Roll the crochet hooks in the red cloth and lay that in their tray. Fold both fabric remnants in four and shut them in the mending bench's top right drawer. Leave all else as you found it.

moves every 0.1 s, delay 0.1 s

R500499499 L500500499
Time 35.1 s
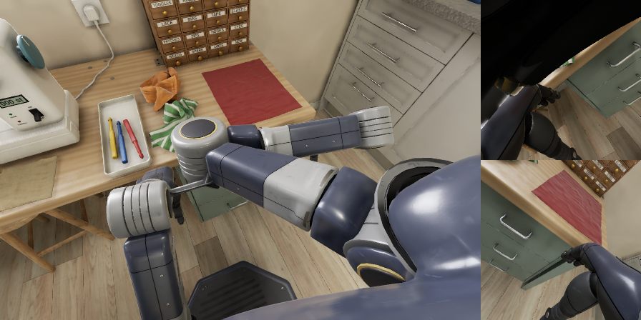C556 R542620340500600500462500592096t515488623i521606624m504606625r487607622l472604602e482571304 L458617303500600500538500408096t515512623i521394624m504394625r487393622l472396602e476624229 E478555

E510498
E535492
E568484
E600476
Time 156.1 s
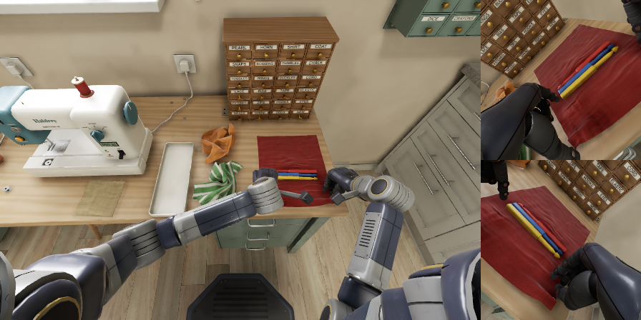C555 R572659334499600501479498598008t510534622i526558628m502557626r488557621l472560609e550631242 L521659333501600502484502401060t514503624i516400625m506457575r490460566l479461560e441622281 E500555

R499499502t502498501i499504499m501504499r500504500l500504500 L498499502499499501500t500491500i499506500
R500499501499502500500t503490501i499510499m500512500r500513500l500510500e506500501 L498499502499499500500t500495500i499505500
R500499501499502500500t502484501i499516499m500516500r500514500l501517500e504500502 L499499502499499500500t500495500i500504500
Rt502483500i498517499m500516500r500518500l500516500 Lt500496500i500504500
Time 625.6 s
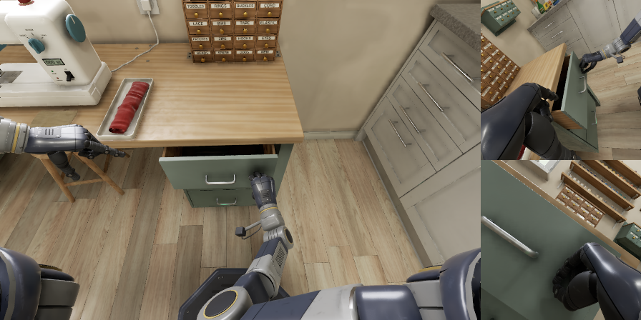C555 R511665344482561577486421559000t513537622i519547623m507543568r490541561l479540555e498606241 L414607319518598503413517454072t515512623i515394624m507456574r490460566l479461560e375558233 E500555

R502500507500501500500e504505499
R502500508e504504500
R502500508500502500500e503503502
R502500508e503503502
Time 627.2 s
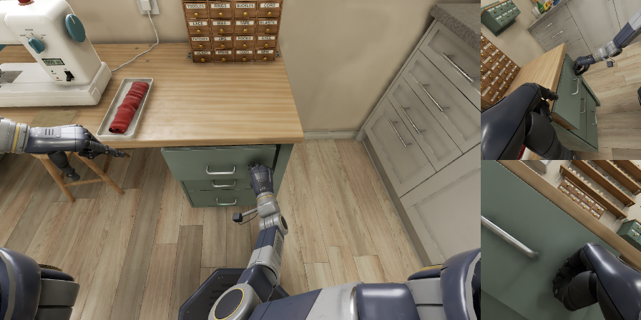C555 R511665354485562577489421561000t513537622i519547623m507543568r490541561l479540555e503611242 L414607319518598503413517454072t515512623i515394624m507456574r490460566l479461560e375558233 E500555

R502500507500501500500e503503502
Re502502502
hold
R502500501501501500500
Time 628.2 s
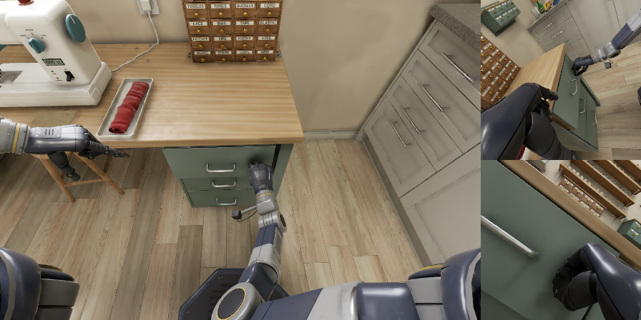C555 R511665356486561578489421560000t513537622i519547623m507543568r490541561l479540555e504612243 L414607319518598503413517454072t515512623i515394624m507456574r490460566l479461560e375558233 E500555

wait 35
Rt501502499
hold
hold
hold
hold
hold
hold
hold
hold
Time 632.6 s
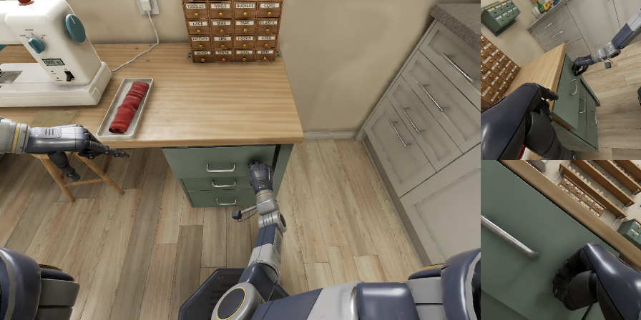C555 R511665356486561578489421560000t513537622i519547623m507543568r490541561l479540555e504612243 L414607319518598503413517454072t515512623i515394624m507456574r490460566l479461560e375558233 E500555

hold
hold
hold
Rt501503499
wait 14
R502500502
R502500503
R502500504
R502500505
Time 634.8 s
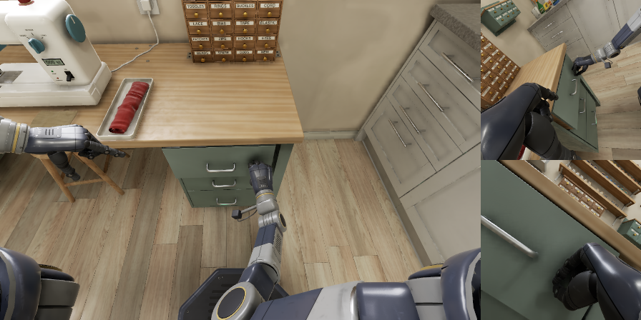C555 R511665356486561578490421560000t513537622i519547623m507543568r490541561l479540555e504612243 L414607319518598503413517454072t515512623i515394624m507456574r490460566l479461560e375558233 E500555

R501499505
R501499506
R502499506500501500500
R502500506t501502499
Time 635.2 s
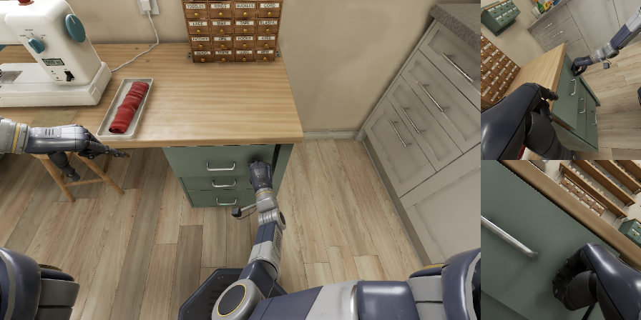C555 R511665358486561578490421561000t513537622i519547623m507543568r490541561l479540555e504612244 L414607319518598503413517454072t515512623i515394624m507456574r490460566l479461560e375558233 E500555

R502499506
R502499506
R502499506
R502499507500501500500e504503502
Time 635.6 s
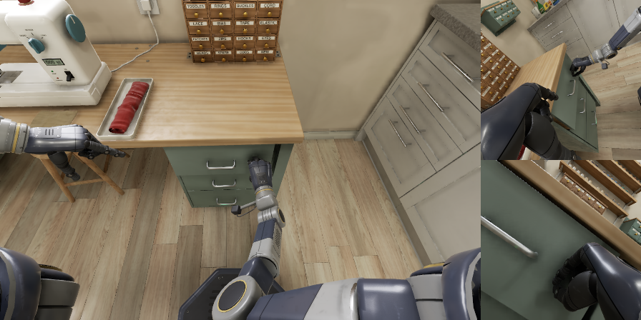C555 R511665360486562578490421561000t513536622i519546623m507543568r490541561l479540555e504612245 L414607319518598503413517454072t515512623i515394624m507456574r490460566l479461560e375558233 E500555

R502499507e506505500
R502499506e505505500
R502499505e503503502
R502499506
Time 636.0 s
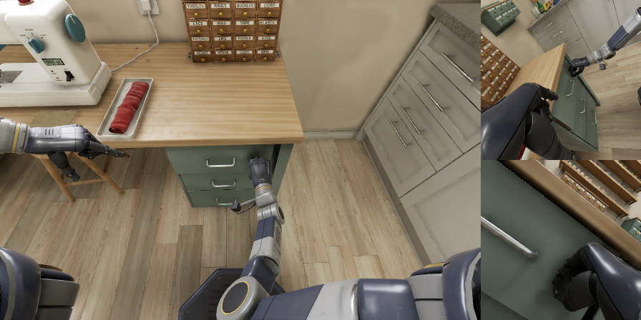C555 R511665362487562577490422561000t513536622i519546623m507543568r490541561l479540555e506613245 L414607319518598503413517454072t515512623i515394624m507456574r490460566l479461560e375558233 E500555

R502499506
R502499506
R502499506500501499500
R502499506
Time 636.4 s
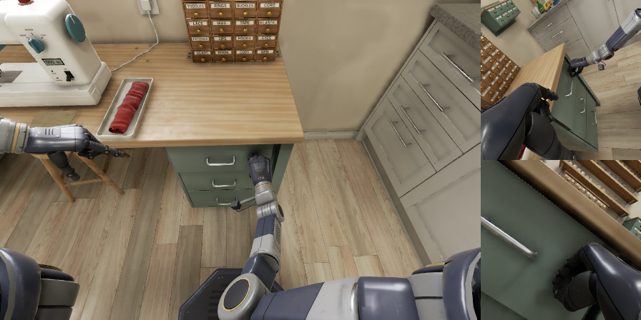C555 R511665364487562577490422561000t513536622i519546623m507543568r490541561l479540555e506614247 L414607319518598503413517454072t515512623i515394624m507456574r490460566l479461560e375558233 E500555

R502499506
R502499507
R502499507
R502499506i500508503
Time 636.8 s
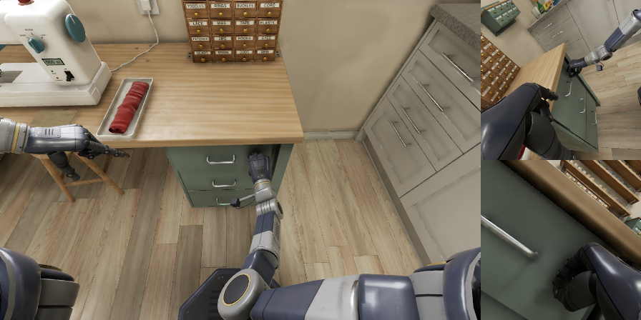C555 R511665366488562577490422562000t513536622i519546623m507543568r490541561l479540555e506613248 L414607319518598503413517454072t515512623i515394624m507456574r490460566l479461560e375558233 E500555

R502499506
R502498506500501500500
R502498506
R502499506e503502503
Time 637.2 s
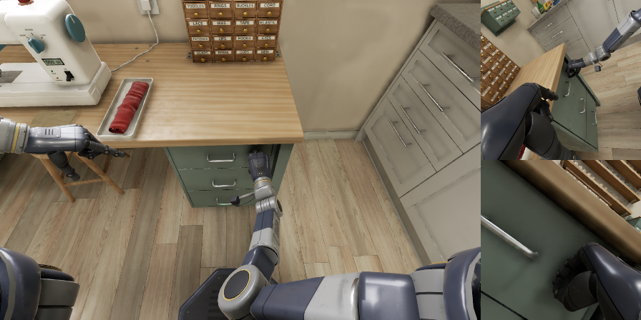C555 R510665367488563577490422562000t513536622i520546623m507543568r490541561l479540555e506613250 L414607319518598503413517454072t515512623i515394624m507456574r490460566l479461560e375558233 E500555

R502499506e507505501
R502499507t501503499e509506500
R503499508500501500500e510507501
R501500500500500500500e498498501
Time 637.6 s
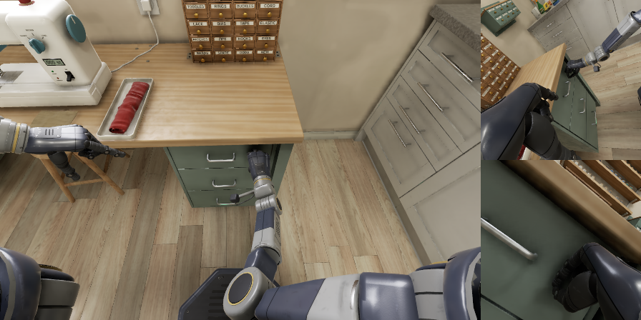C555 R510665369488563577490422562000t513534622i520542621m507543568r490541561l479540555e509615250 L414607319518598503413517454072t515512623i515394624m507456574r490460566l479461560e375558233 E500555

R502501499t501505499
hold
hold
hold
hold
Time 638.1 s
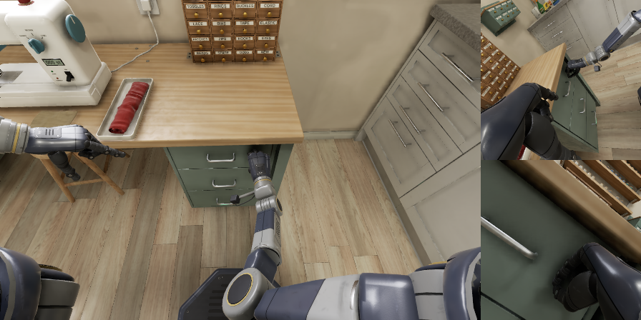C555 R510665368488563577490422562000t512535622i519545622m507543568r490541561l479540555e508615249 L414607319518598503413517454072t515512623i515394624m507456574r490460566l479461560e375558233 E500555

hold
hold
hold
hold
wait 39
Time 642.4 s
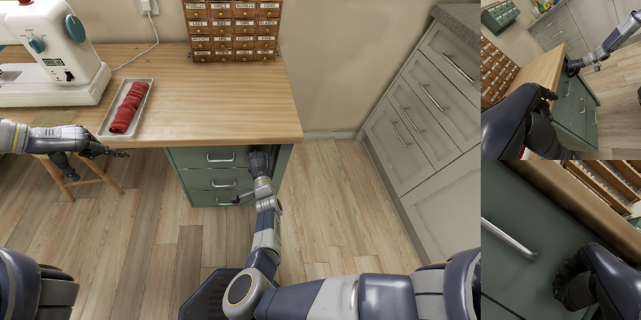C555 R510665368488563577490422562000t512535622i519545622m507543568r490541561l479540555e508615249 L414607319518598503413517454072t515512623i515394624m507456574r490460566l479461560e375558233 E500555

hold
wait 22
R502499498500501500500
R502499493
R502499486
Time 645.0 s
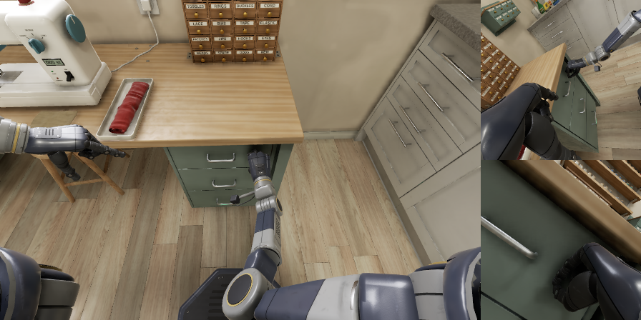C555 R511665367488563577490423562000t513536622i519547623m507543568r490541561l479540555e508615249 L414607319518598503413517454072t515512623i515394624m507456574r490460566l479461560e375558233 E500555

R501499480t502510498i501496498
R502499476t502517495i502485493m500501499r500501498l500501499
R502499474t502517494i501483492m500501498r500500498l500500498
R502499473500499500500t501507497i497492496m499500500r499500500l501500500
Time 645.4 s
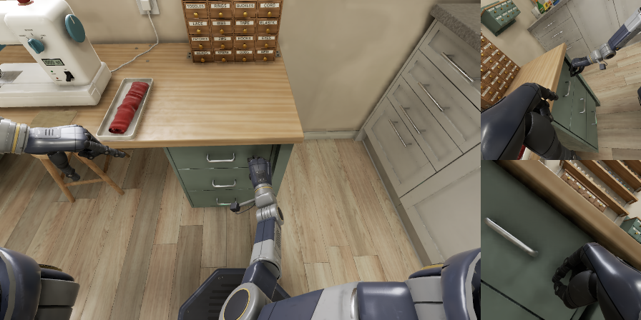C555 R511665360489563577490422562000t514543621i523549624m507544568r490541561l479540555e507614241 L414607319518598503413517454072t515512623i515394624m507456574r490460566l479461560e375558232 E500555

R503498474500498500500t502489503i497508502m500499504r500498503l501499503
R505497475500498500500t504475505i499525505m500499507r500499505l500499504
R507496475500498501500t504480504i499521505m500500506r500500504l500500503
R508496476500498500500t503479503i498521503r500501503l500500502
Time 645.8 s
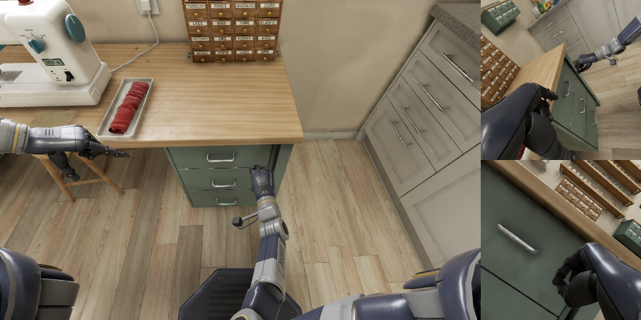C555 R512664348487563577489422562000t511541621i520552624m506543571r490540563l479539557e507613232 L414607319518598503413517454072t515512623i515394624m507456574r490460566l479461560e375558232 E500555

R508495478500498500500t501488501i498512500r500500502l500500502
R506497486t501493500i498507499
R503499495t501498500i498502499e493495503
R501499499t501499500i499501499e487492511
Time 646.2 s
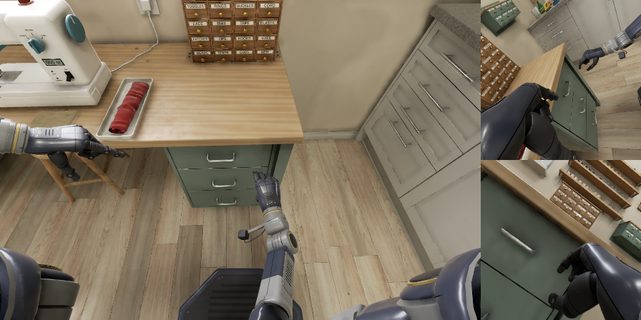C555 R515663340485563576488422562024t514520624i517574626m506544574r490540566l478539559e507612224 L414607319518598503413517454072t515512623i515394624m507456574r490460566l479461560e374558232 E500555

R505497492499499500500t500495501i499505500e491493502
R510494482499498500500t500497501i499504500e498495490
R513491477500497500500t500491500i499509500e498494488
R514491477t501498500i500502500e494492493
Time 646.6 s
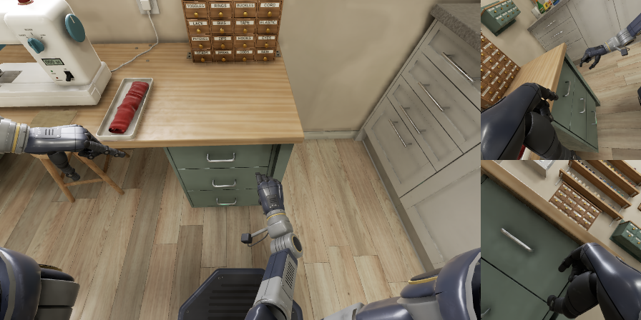C555 R517661336484564575486423562029t514516624i516577626m506544574r490540566l478539560e504609224 L414607319518598503413517454072t515512623i515394624m507456574r490460566l479461560e375558232 E500555

R516491478500498500500t501491500i500509500e490490500
R517489478500498500500t501498500i500501500e490491502
R519488478499498500500t500490500i500509500e493493501
R519488478499497500500t500497500i500503500e497496498
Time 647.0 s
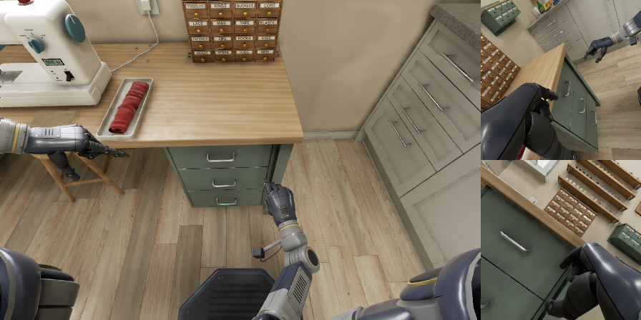C555 R524657326482563575484423562040t515509624i515585626m506544574r490540566l478539560e500605223 L414607319518598503413517454072t515512623i515394624m507456574r490460566l479461560e374558233 E500555

R520487479t500490500i500510500e499498500
R521486480500498501500t500495500e501500499 L501499499
R521487482500498501500t500489500i500510499e504503498
R519488485500498500500t500494500i500505499
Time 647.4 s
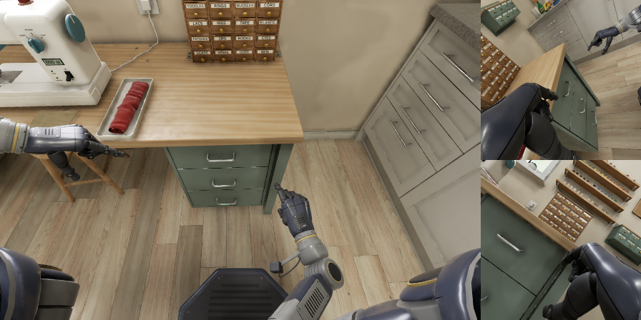C555 R532651317479564574483423562053t515501625i515594626m506544574r490540566l478539560e499603223 L414607319518598503413517454072t515512623i515394624m507456574r490460566l479461560e374558233 E500555

R515490489t500490498i500509498
R511493492500499500500t500493498i500507498
R507497495
Ri500502500
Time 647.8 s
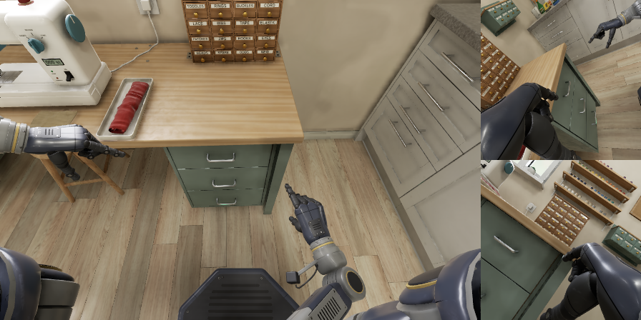C556 R540652311478564573481423562068t515490623i515604624m506544574r490540566l478539560e503610221 L415612319518598503413517454072t515512623i515394624m507456574r490460566l479461560e376563232 E500555

Rt500499500
hold
hold
hold
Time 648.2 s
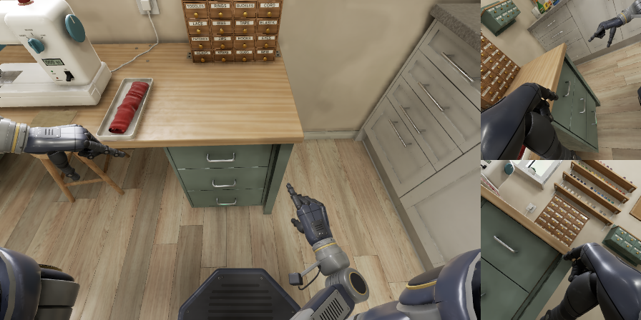C555 R539647312477564573481423561072t515488623i515606624m506544574r490540566l478539560e502605221 L414607319518598503413517454072t515512623i515394624m507456574r490460566l479461560e374558233 E500555

hold
hold
hold
hold
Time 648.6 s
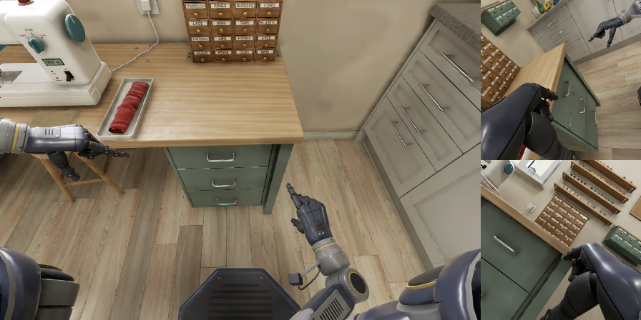C555 R539647312477564573481423561072t515488623i515606624m506544574r490540566l478539560e501605221 L414607319518598503413517454072t515512623i515394624m507456574r490460566l479461560e374558233 E500555

hold
hold
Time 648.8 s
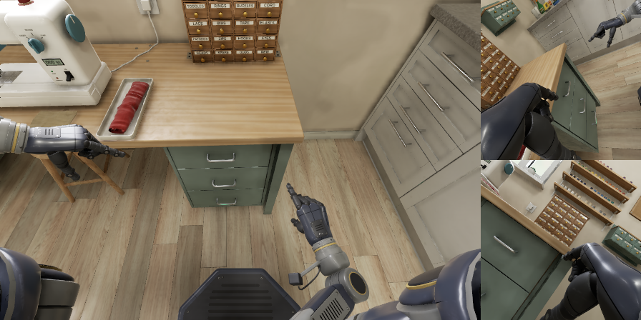C555 R539647312477564573481423562072t515488623i515606624m506544574r490540566l478539560e501605221 L414607319518598503413517454072t515512623i515394624m507456574r490460566l479461560e374558233 E500555

hold
hold
hold
hold
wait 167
done
